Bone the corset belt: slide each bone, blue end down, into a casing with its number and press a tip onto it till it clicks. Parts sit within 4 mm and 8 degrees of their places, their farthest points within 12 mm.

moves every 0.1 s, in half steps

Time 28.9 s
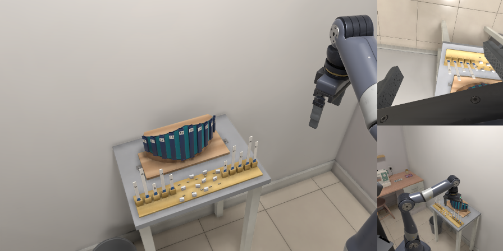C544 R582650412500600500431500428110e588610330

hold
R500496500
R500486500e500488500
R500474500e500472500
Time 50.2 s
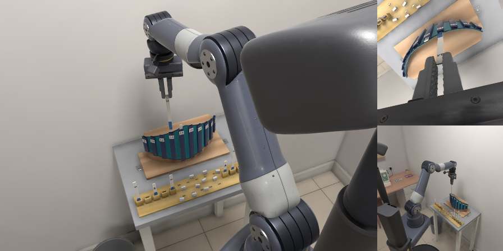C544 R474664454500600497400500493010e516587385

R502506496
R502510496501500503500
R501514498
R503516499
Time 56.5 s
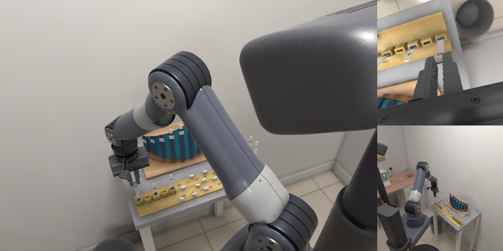C544 R446717410500600500407500464010e492595376

R501472498
R502454501
R504436502
R510424514499506502500
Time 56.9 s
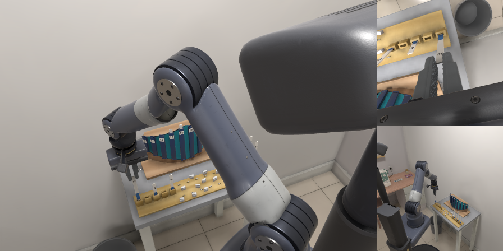C544 R446707410500600500407500464010e496591373

R521420538499514502500
R530422559498520499500
R535428572498522499500
R537436580498522499500
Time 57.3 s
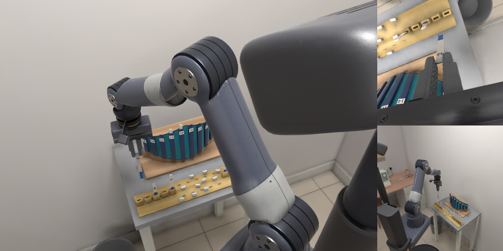C544 R452691421500600499403499476010e504586374

R537444580500522500500
R538448583501522498500
R539450586501522498500
R538456583500522500500
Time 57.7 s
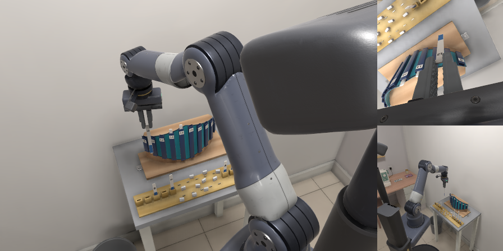C544 R459679440500600498400500493010e509587380

R535462579500522500500
R529472565498522499500
R521488542498522499500
R511496522500516500500
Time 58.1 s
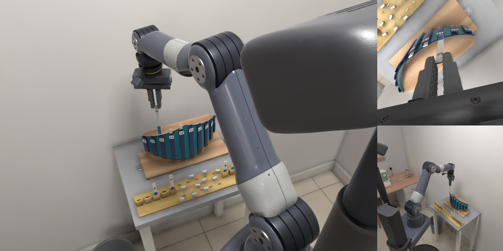C544 R465673454500600497400500510010e510591388

R505498507
hold
hold
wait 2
R502498496
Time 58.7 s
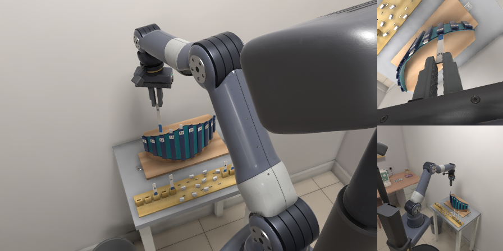C544 R466673455500600497401500513010e510592388

hold
hold
hold
R501504498
R501510498
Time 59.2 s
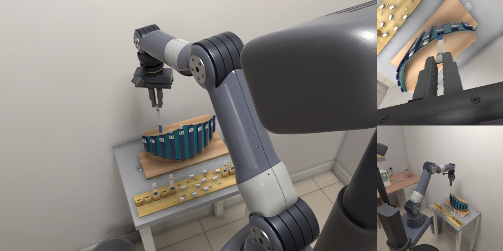C544 R466674455500600497401500513010e510591388

R501514498
R501516498
R501520498
R501524498
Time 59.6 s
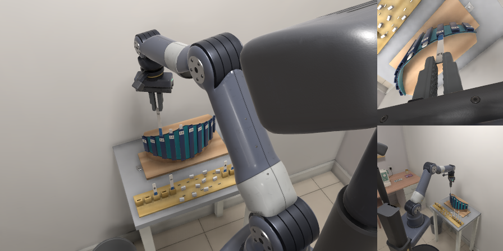C544 R466678455500600497401500513010e510592389

R503534499
R503546499
R501558498
R501562498
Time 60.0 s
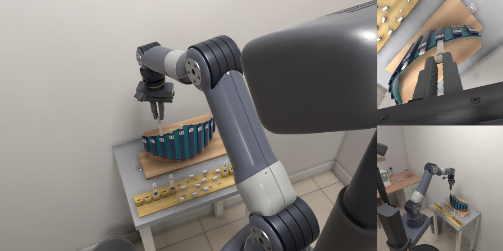C544 R466689455500600497401500513010e508595391

R501562498
R503562499
R501558498
R501552498
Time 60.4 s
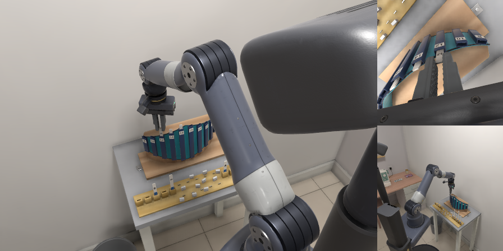C544 R466702455500600497401500513010e506599395

R501540498
R503524499
R503510499
hold
R501508498
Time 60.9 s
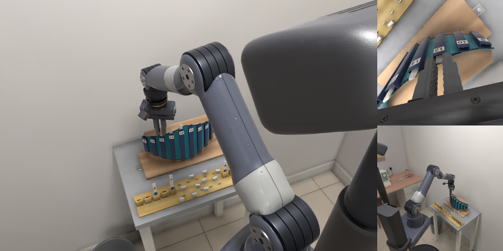C544 R466705455499600497401500513010e505601397

hold
R501506498501502498511
R501500498
R501494498500500500500
hold
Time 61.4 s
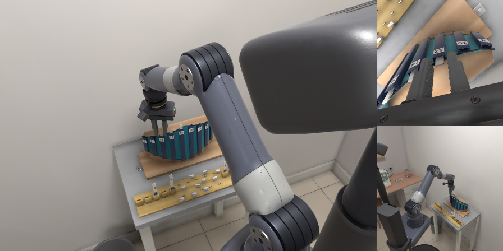C544 R465706455500600498401501513021e505601396

hold
R502498501
R502496501
R501488498
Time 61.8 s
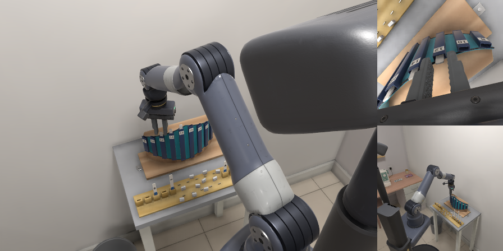C544 R466705455500600498401500513021e505601396

R503476495500498500500
R506460480500492500500
R511452461500486500500
R518472435502480501500
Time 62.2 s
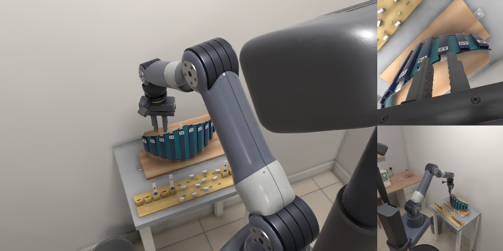C544 R467698451500600498400500508021e507596392

R523506417502474501500
R523532413500472500500
R522546415500472500500
R520556423502472501500
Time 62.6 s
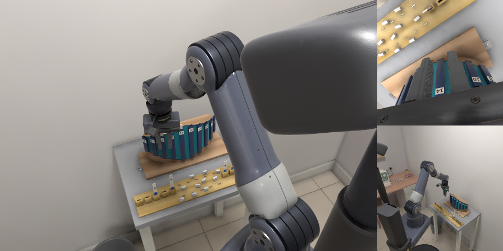C544 R471702435500600499400500490021e509588383

R518562431502472501500
R515558449500474500500
R510552467500474500500
R505542482500482500500
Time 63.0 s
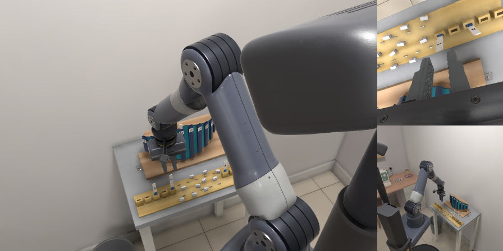C544 R474716421500600500406500467021e507589382

R502530496500492500500
R503524499
R502518501
hold
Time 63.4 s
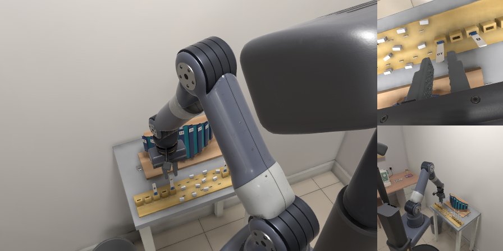C544 R474722421500600500407500464021e504592385

R500502500
hold
hold
R503498499501500503479
hold
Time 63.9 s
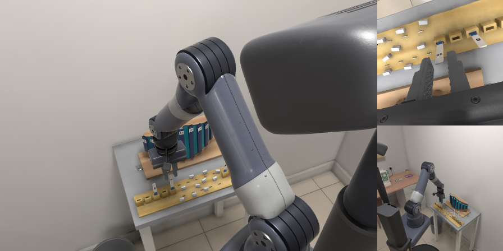C544 R474722421500600500407500464021e504593385

R503498499500500500500
hold
hold
hold
R501496498
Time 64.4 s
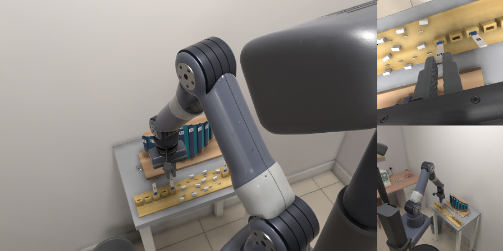C544 R474722421500600500407500464010e504593385

R501482498
R500464500
R500448500
R496438503500502500500
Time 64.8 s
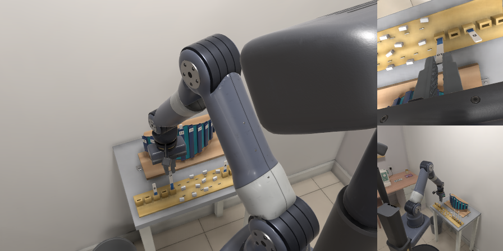C544 R474715421500600500407500464010e507589382

R485426524500516500500
R475420548498530499500
R469424567497536501500
R466430577497536501500
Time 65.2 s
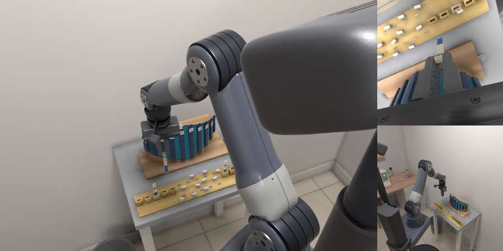C544 R469699430500600499402499481010e510586380

R464434583500538500500
R464440583500538500500
R466446582500536500500
R469456576500536500500
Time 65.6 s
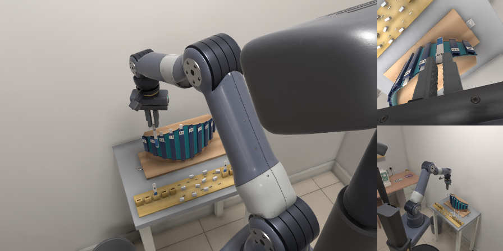C544 R461686448499600498400500510010e507592387

R478474556500536500500
R486488536499534502500
R493496517499522502500
hold
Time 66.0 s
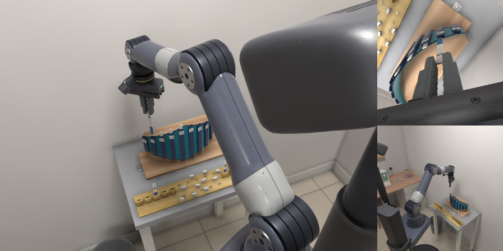C544 R457682457499600497405500532010e505598392

hold
hold
R501504498
R501510498503498499500
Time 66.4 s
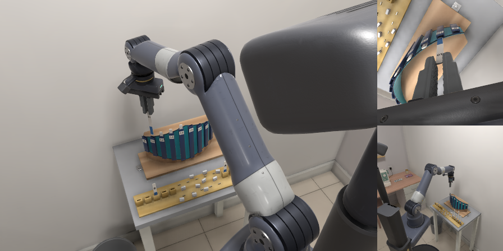C544 R457682457499600497405500533010e505598393

R501514498
R501516498
R503520499
R503524499
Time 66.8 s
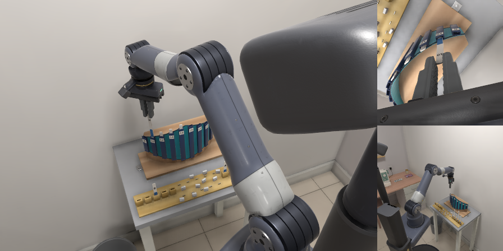C544 R457687457499600498405500532010e504599393

R503538499
R501550498
R501560498
R503562499
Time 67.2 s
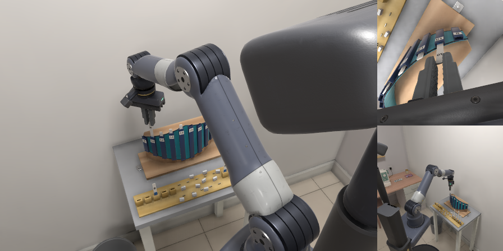C544 R457697457499600498405500532010e502602395

R503562499
R503556499
R501542498
R501526498
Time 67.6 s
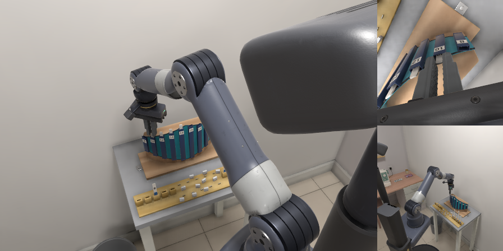C544 R457708457499600498405500532011e500607398

R501510498
hold
hold
hold
R503502499498500499511
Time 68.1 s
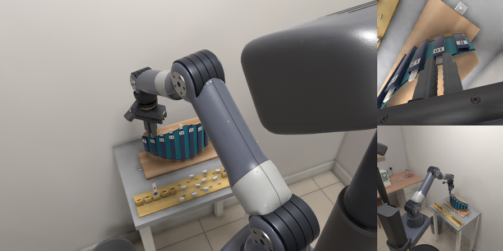C544 R457709457499600499405499532010e500607399

R503498499
hold
hold
R501496498
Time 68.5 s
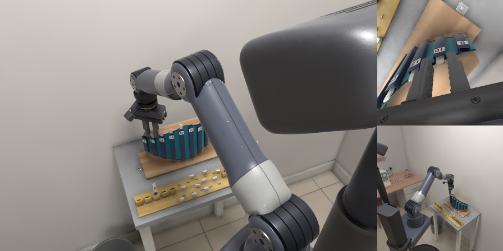C544 R457709457499600498405500532021e500607399

R501494498
R501484498
R503470495
R504448475502490501500
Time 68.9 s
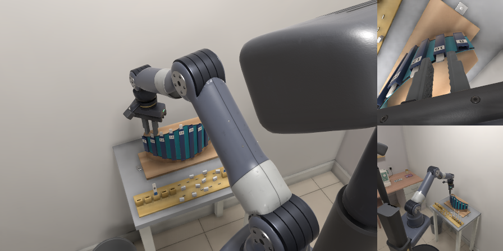C544 R457706456499600498405500532021e501605398

R505438451502480501500
R507464422500470500500
R508502403500464500500
R507532400500464500500
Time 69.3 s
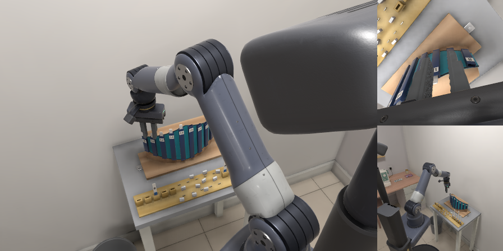C544 R458699441499600499401499512021e503594387

R509550405500464500500
R508564412500462500500
R507570422502462501500
R506574437502462501500
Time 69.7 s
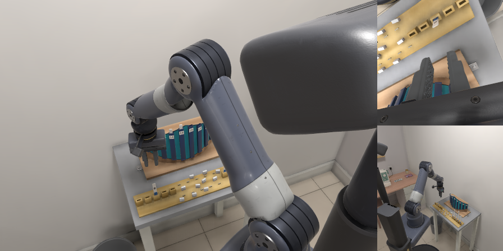C544 R459712422499600500401499484021e501592381

R505570455500466500500
R503554477500474500500
R502538492500484500500
R503528499500492500500
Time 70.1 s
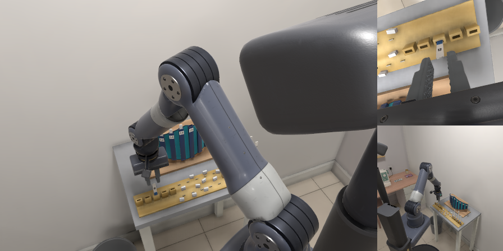C544 R460725416500600500407500464021e496597383

R502522501
R500510500
R501502498
hold
